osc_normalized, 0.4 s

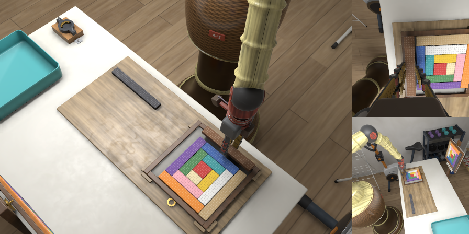R 551 191 66, 0 0 -100, 95 -31 0, 28. Base. Camera 1104 232 1093, -48 -19 -86, -42 90 3

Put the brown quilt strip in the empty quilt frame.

[0.020, 0.000, -0.068, 0.000, 0.000, 0.000, 0.68, 0.000, 0.000, 0.000]
